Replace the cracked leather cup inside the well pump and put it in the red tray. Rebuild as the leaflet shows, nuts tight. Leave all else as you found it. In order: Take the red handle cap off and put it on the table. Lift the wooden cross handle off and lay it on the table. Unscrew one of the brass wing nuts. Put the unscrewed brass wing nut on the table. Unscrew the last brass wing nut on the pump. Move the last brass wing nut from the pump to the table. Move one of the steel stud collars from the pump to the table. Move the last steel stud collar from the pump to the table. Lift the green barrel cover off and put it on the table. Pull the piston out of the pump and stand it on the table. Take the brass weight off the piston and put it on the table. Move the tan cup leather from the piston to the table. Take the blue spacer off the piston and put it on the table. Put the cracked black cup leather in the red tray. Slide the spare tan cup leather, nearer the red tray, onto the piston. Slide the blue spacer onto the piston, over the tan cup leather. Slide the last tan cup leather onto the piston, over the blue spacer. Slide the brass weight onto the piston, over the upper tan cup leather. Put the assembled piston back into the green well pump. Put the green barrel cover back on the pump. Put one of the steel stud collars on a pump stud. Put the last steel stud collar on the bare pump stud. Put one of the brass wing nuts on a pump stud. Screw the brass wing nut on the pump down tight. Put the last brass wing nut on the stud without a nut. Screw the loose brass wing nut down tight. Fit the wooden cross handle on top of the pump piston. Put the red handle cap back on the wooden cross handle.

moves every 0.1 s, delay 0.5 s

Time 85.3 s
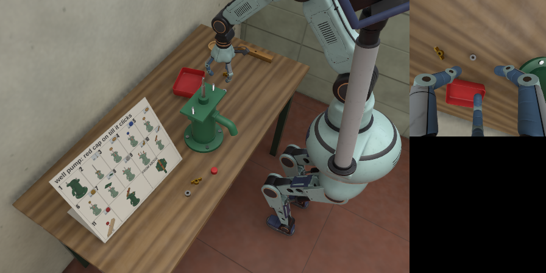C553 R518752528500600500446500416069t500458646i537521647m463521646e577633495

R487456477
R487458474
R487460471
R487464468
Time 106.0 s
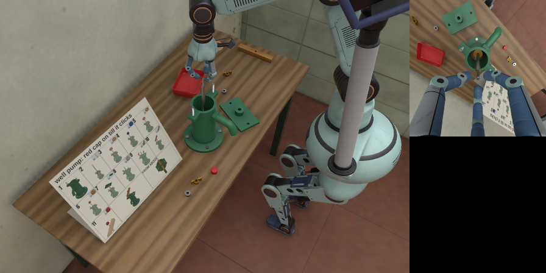C553 R501707472500600500462500408026t500479646i518510647m482511647e585624474

R500509500
R500504500
hold
hold
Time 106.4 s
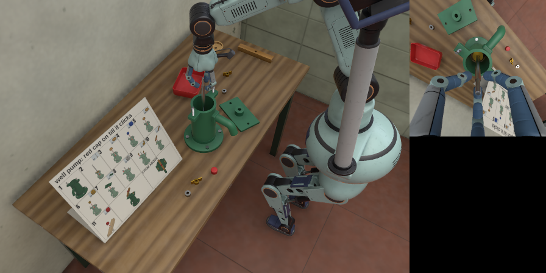C553 R501717472500600500462500408026t500479646i518510647m482511647e582625475

Rt500505500i496498500m505497500
hold
Rt500505500i496498500m505497500
Rt500505500i496497500m505497499
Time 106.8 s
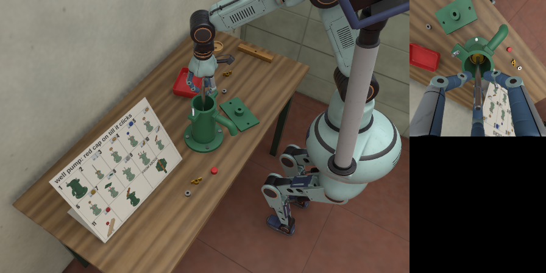C553 R501720472500600500462500408026t500479646i518510647m482511647e581626475

Rt500505500i496497500m505497499
Rt500505500i496497500m501499499
Rt500505500i495498500
Rt500499500i495498500
Rt500508495i489494493m513492493
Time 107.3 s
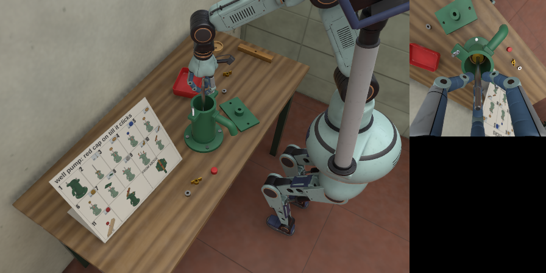C553 R501720472500600500462500408016t500484647i514508647m486508647e581626475

Rt500519488i477486482m526485482
Rt500524485i473484477m531483477
Rm529483478
Rt500522486i474486479
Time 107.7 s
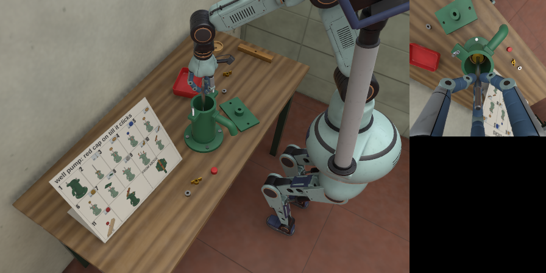C553 R501720472500600500462500408010t500488647i510506648m486508647e581626475

hold
hold
hold
hold
hold
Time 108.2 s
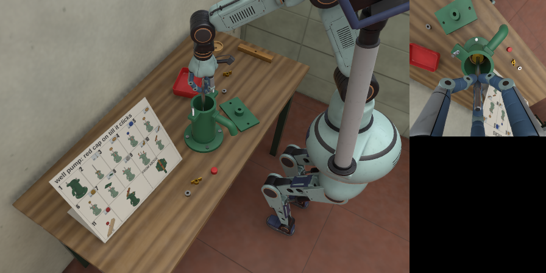C553 R501720472500600500462500408006t500490646i509504646m488507646e581626475

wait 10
R500495500
R500492500
R500489500t499523485i472485476m530481475
R500487500500500501500t499525483i469484472m533479471
R500485500t500529479i466481467m536479466
R501484500t500530478i465480465m538478464
R501487500
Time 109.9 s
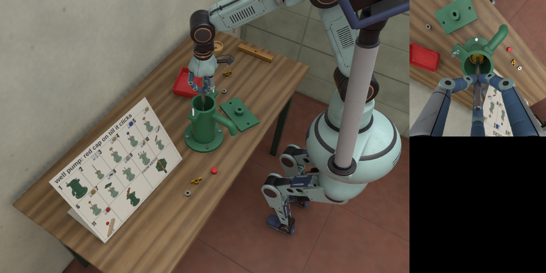C553 R501720471501600500462500408006t500490646i509505646m488507646e581626474

R501483500
hold
hold
R501487500
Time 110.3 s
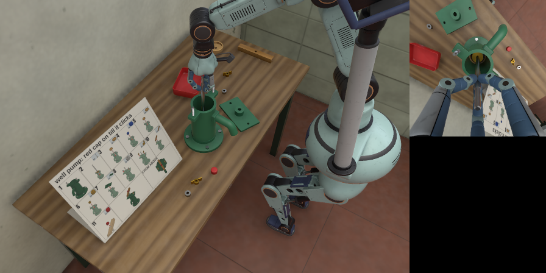C553 R501717471500600500462500408005t500491646i508504646m488507646e582625474

R501481500
R501477500
R501477500
R501477500
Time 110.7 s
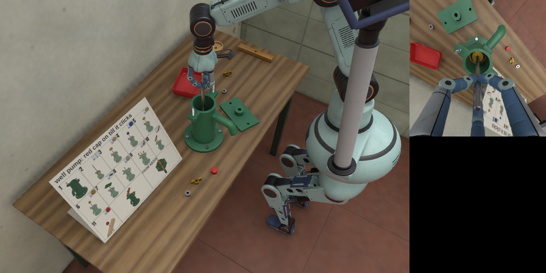C553 R501715471500600500462500408005t500491646i508504646m488507646e583625474

R501477500
R501476500
R501477500
R501477500
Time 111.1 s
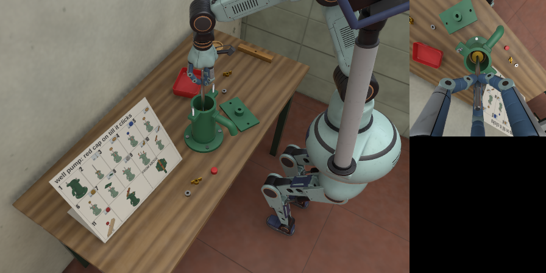C553 R501709471500600500462500408005t500491646i508504646m489507646e585624474

R501477500
R502477500
R502477500
R501477500
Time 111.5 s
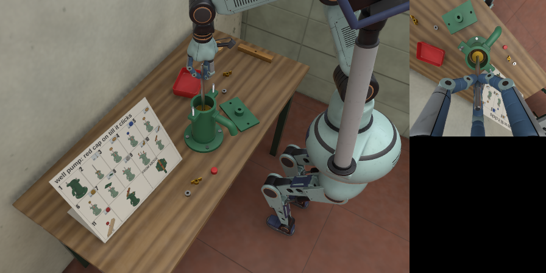C553 R501702471500600500462500408005t500491646i508504646m489507646e586623474

R501477500
R501477500
R501477500
R501477500
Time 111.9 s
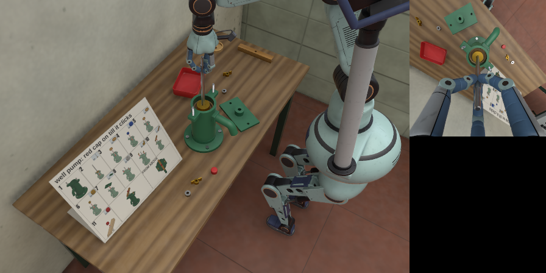C553 R501695472500600500462500408005t500491646i508504646m489507646e587623474

R501477500
R502478500
R502477500
R502478500
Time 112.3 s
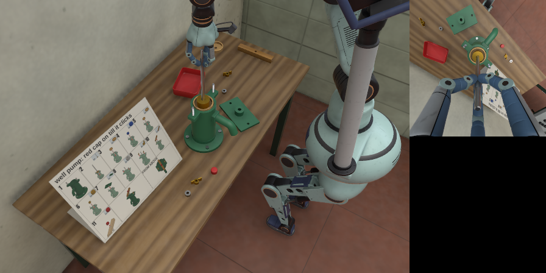C553 R501688472500600500462500408005t500491646i508504646m489507646e588623474

R501480500
R501485500
hold
R501500500
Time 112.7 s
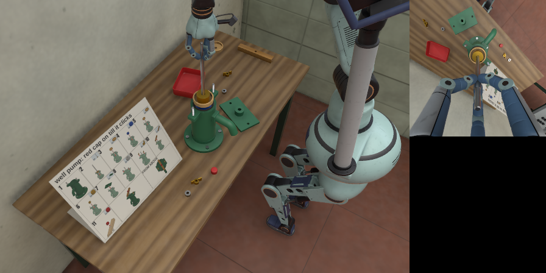C553 R501681472500600500462500408005t500491646i508504646m489507646e588623474

hold
hold
hold
hold
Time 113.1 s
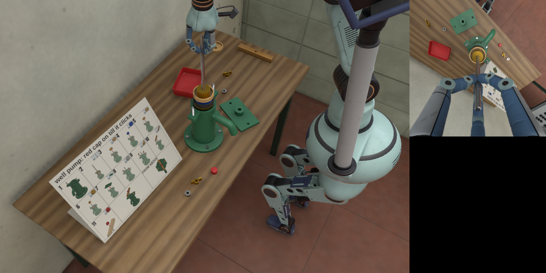C553 R501677472500600500462500408005t500491646i508504646m489508646e587623474

R501485500t500527480i467482469m535479468
R500473500t500526482i469483471m533479471
R501463500500501500500t500525483i470484473m532480472
R502458501500502500500t500524484i471485474m531481474
R502463503500503500500i471485475
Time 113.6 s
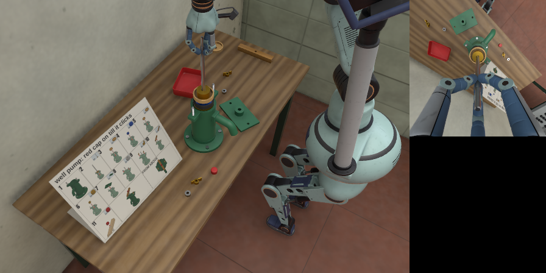C553 R501678472500600500462500408005t500491646i509504646m489508646e588623474

R503473505500505500500t500523485i472485476m530481475
R505486508500507500500
R508493512500509500500m530481476
R511496517500511500500m529482476
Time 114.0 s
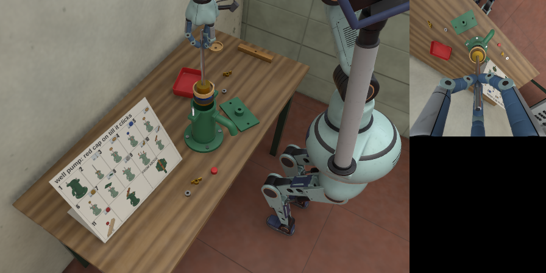C553 R501667472500600500461500408006t500490646i509504646m489508646e585624473

R513498521501513500500
R517497526501515500500t500522485i473486477
R519496529500516500500
R521495533500517500500
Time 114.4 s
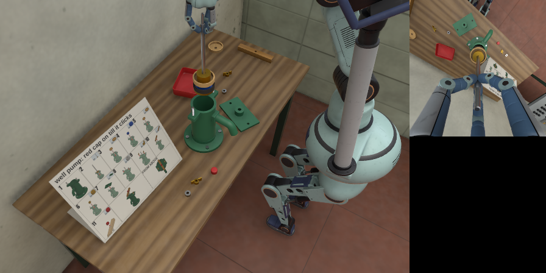C553 R502659474500600500453500412006t500490646i509504646m489508646e585624474

R523495536500518500500
R524495537500517500500
R525495537501517500500
R525495538501518500500
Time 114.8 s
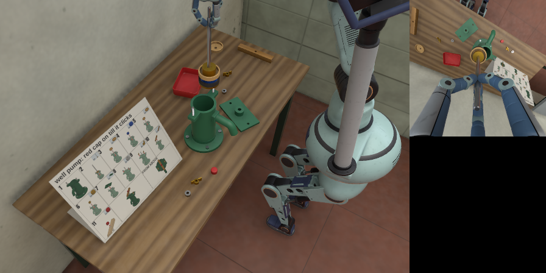C553 R508660484500600500436500423006t500490646i509504646m489508647e592621477

R525496537501519499500
R524500536501518499500
R523504535500518500500
R523506533500518500500
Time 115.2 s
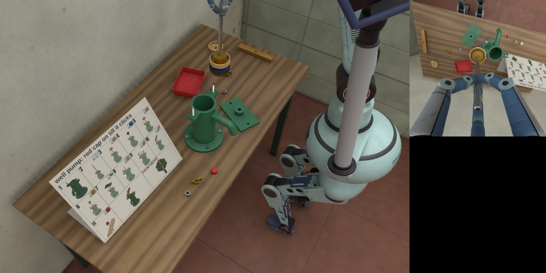C553 R519660502499600499416499446006t500490646i509504646m489508647e600618479

R522509531501518500500
R521512530501518500500
R520514528501518500500
R519516527501518499500
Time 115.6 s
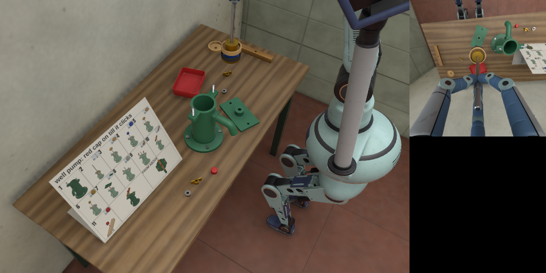C553 R529661517500600499405500468006t500490646i509504646m489508647e605617479

R517518524501518499500
R514521520501517500500
R513523517500517500500
R511525514500516500500
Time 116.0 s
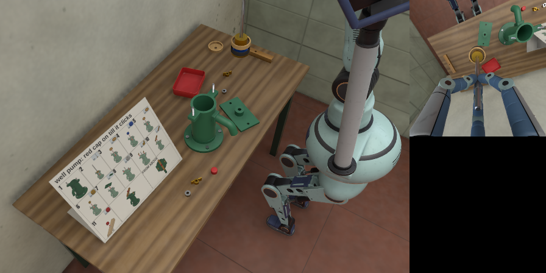C553 R538668531499600499400499495006t500490646i509504646m489508647e607617479

R509528512501515500500
R507531509501513500500
R505534507500511500500
R504536504500509500500
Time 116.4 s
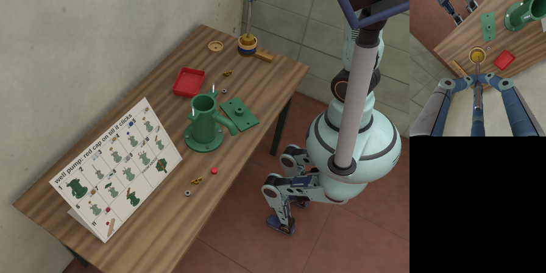C553 R545680542500600500403500525006t500490646i509504646m489508647e607617481

R503538502501507500500
R502539501501505500500
R501539500500503500500
R501534500
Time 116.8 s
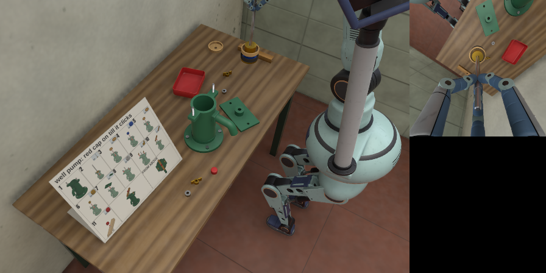C553 R548694546500600500410500543006t500490646i509504646m489508647e605618483

R501528500
R500518499
R500508499
R501500499
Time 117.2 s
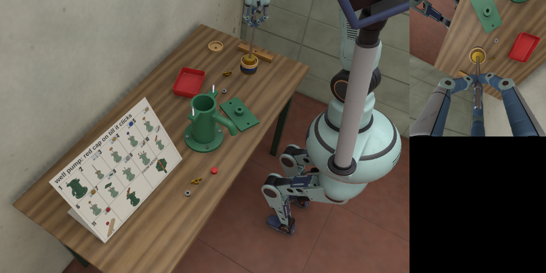C553 R549713547500600500414500551006t500490646i509504646m489508647e602620487

hold
hold
R500496500
R500499500
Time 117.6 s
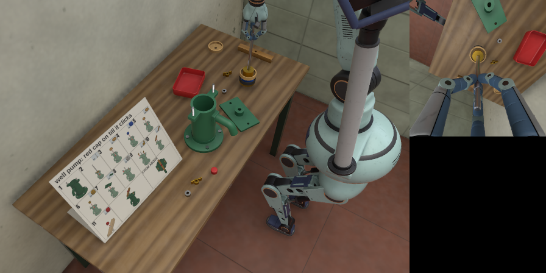C553 R549726547500600500414500552006t500490646i509504646m489508647e599621490

R500500499
R501500499
R501499499
R500499500
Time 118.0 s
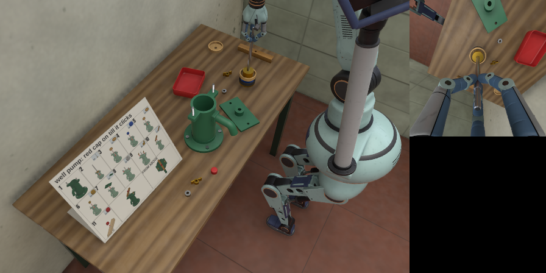C553 R549726547500600500414500552006t500490646i509504646m489508647e599621490

R500500500
R501502500500501500500
R500496500500500500500
R500495500
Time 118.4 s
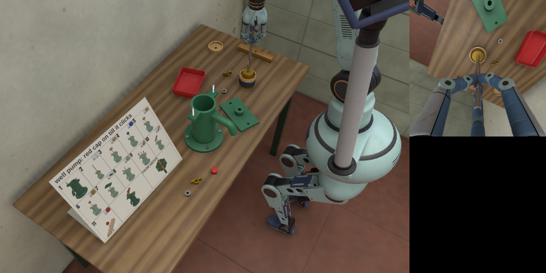C553 R549728547500600500414500552006t500490646i509504646m489508647e598622491

hold
hold
hold
hold
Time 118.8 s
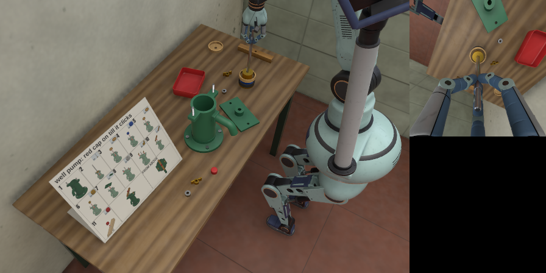C553 R549729547500600500415500552006t500491645i509504646m489508646e598622491

R501496500t500518488i476487481m526484480
Rt500491498i506504499m494504499
R501496499500501500500t500486502i506504500
Rt500486502i506505499m494504499
R501503500t500481504i506505499m493504500
R500505500t500482502i507505500m490505501
Rt500482501i510506501m492503501
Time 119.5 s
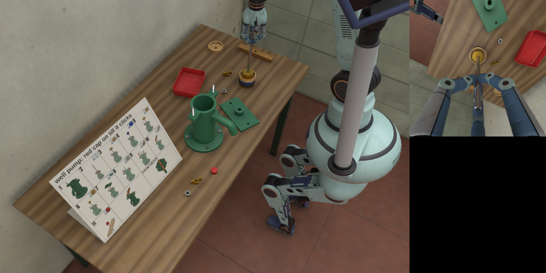C553 R549728547500600500414500552008t500488645i510504646m488508646e598622491

Rt500482500i507505502m495501501
Rt500482499
Rt500484498
hold
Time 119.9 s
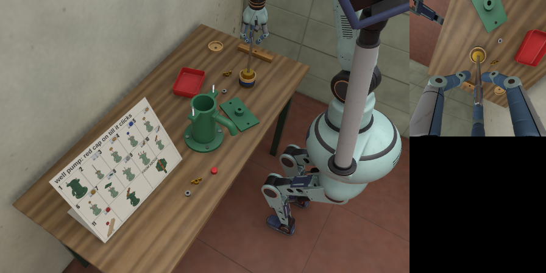C553 R549728547500600500415500553031t500470648i516509644m482512645e598622491

hold
hold
hold
hold
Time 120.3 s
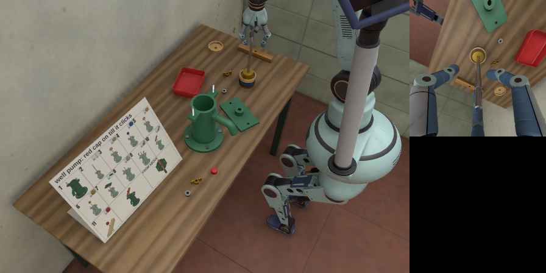C553 R549728547500600500415500553057t500447648i524514646m475514646e598622491

R500501500
hold
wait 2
R491500496
R482500492
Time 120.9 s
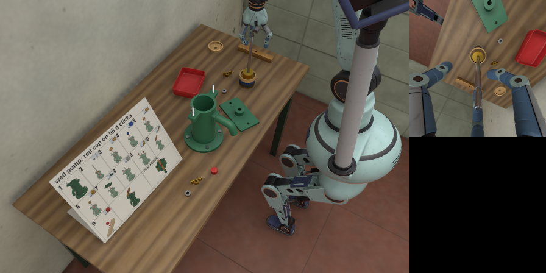C553 R549729547500600500415500553062t500440646i524514646m475514646e598622491

R475503489502500499500
R473508488505500497500
R476520492509500495500
R482533498512500493500
R492541505513500492500
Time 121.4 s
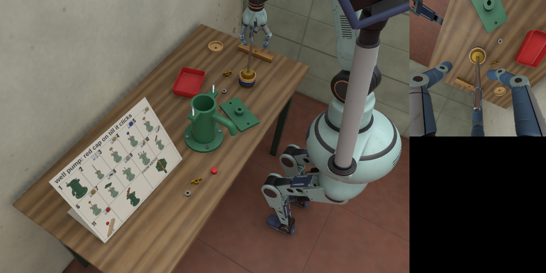C553 R545729545500600500415500553062t500440646i524514646m475514646e597622491

R502544510514499492500
R510543512515499492500
R513542512515500492500
R511535510513500493500
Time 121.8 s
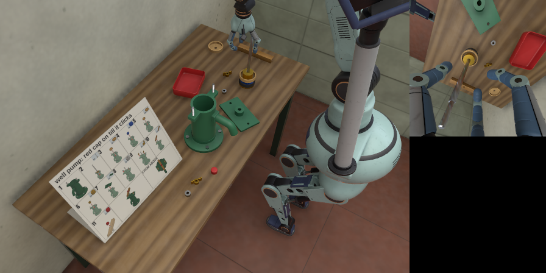C553 R536735542506599510415500553062t500440646i524514646m475514646e588626493

R509528507510500494500
R505519503506500496500
R503512501504500498500
R501505500
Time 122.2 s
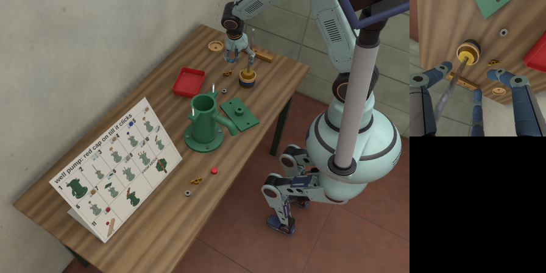C553 R538754547519593530415500552062t500440646i524514646m475514646e576635497

hold
hold
Ri491494500m509495500
Ri491495502m509495502
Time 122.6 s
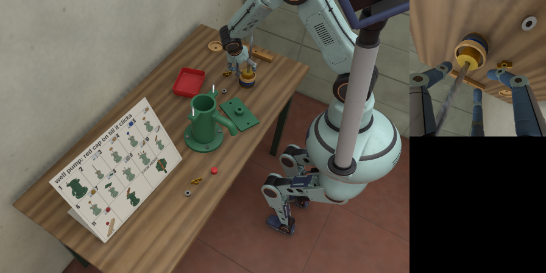C553 R541765550526587542415500552062t500440646i524514646m475514646e570641499

Ri491495501m509495501
Ri489494499m510494499
Ri489493497m512493497
Rm509495498
Ri495497499
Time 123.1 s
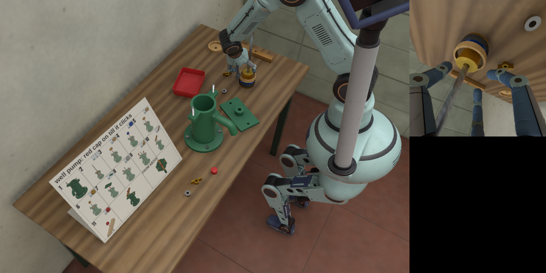C553 R541766550526587543415500552056t500440646i521512647m479512647e569641499

hold
hold
hold
R502509501
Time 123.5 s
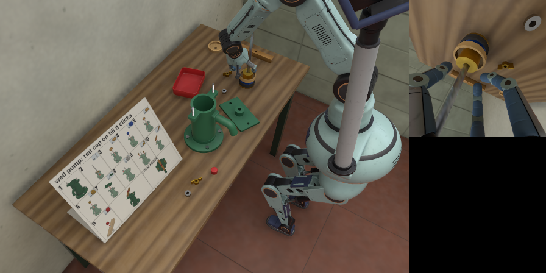C553 R541766550526587543415500552035t500440646i507504646m492504646e569641499

R505517502
R505516501
R504512499
R502506498
hold
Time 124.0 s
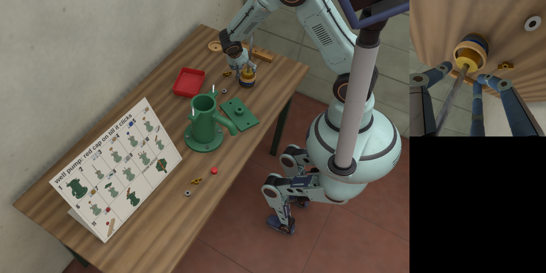C553 R542767550526587543415500552034t500440646i507503646m493504646e569642500

R500501500
Rm504498498
Rt500513500
Rt500520500m503499499
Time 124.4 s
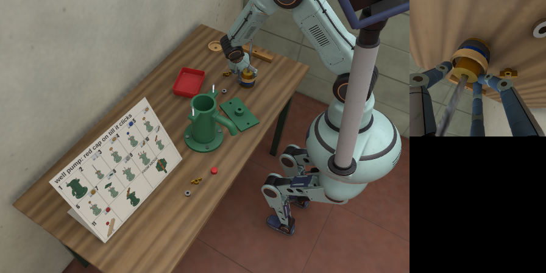C553 R543772550526587543415500552034t500440646i507504646m492504646e567644502

Rt500518500m502499499
Rt500521498m503498498
Rt500523496i497496497m505495496
Rt500523496i496493496m507491495
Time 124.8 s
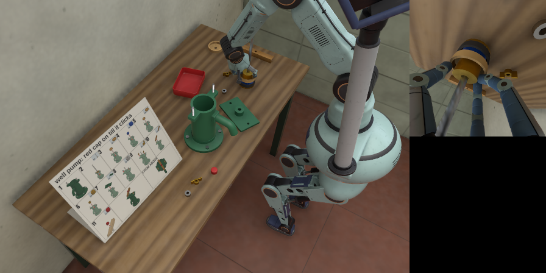C553 R543773550526587543415500552031t500445647i507504646m493504646e567644502

Rt500523496i496489495m507487494
Rt500523495i495485493m506485493
Ri493484492m507484493
hold
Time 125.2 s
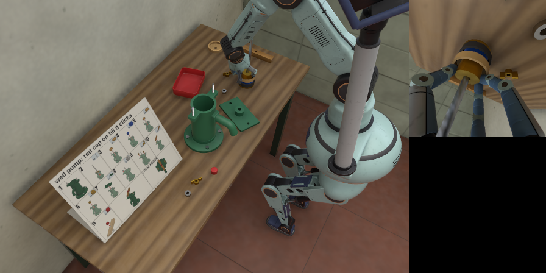C553 R543773550526587543415500552029t500453647i507508647m493508647e567644502

hold
R500492500
R500484500
R500471500
R500461499
R500455500
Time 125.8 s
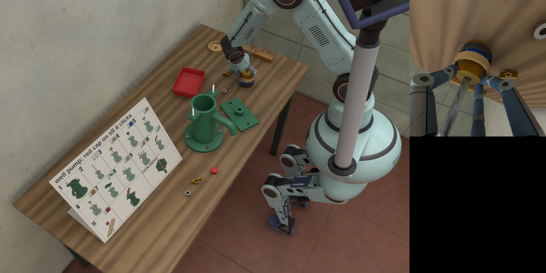C553 R543773550526587543415500552029t500452647i507507646m493507647e567644502

R499455500
R499455500
R500456500
R500454500
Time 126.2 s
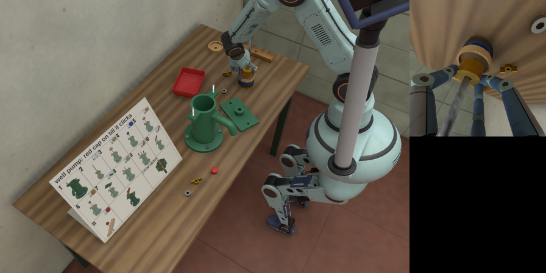C553 R543764550526587543415499552029t500452647i507507646m493507647e573638498

R499454500
R499456500
R499456500
R500456500
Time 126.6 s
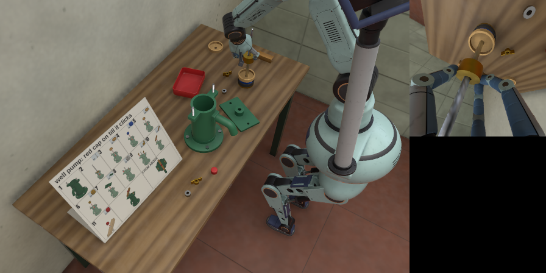C553 R543744550525587543415499552029t500452647i507507646m493507647e583629492

R500458500
R499465500
R500475500
R500487500
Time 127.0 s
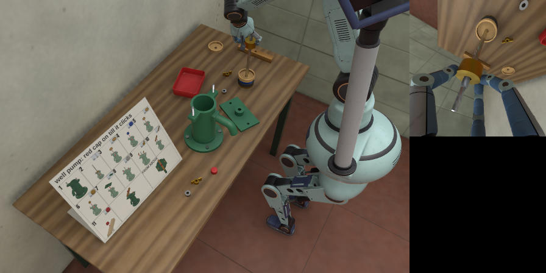C553 R543725550525587543415499552029t500452647i507507646m493507647e592623487

hold
hold
hold
R500497511500501499500
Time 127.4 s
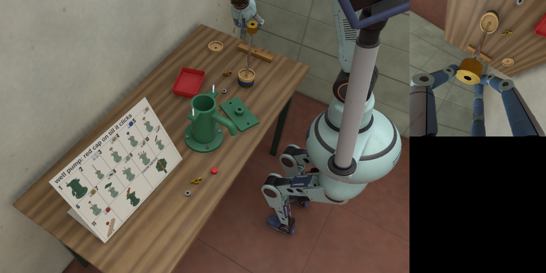C553 R543708550525587542415499552028t500452647i507507646m493507647e597620484

R499496522500503499500
R498501532500504500500
R498509538500504500500
R498524535500505500500
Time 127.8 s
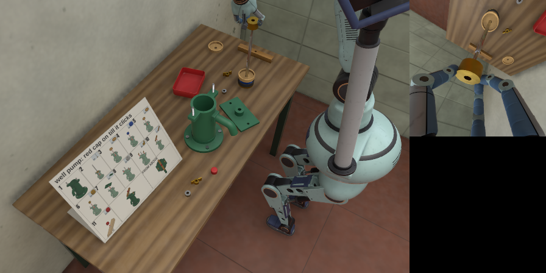C553 R543706550526587543415499552028t500452647i507507646m493507647e597620484

R497538529501506500500
R497545520501506500500
R497549515500506500500
R497550511500505500500
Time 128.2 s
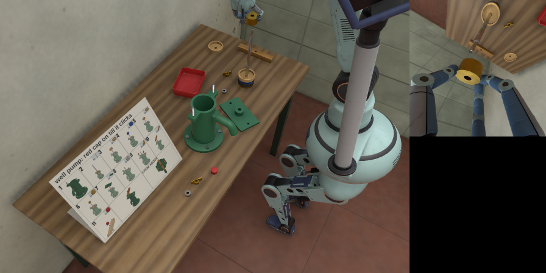C553 R543707561528587541417500556028t500452647i507507646m493507647e592624490

R498551508501505500500
R498550505500506500500
R498550504500506500500
R498552503500505500500
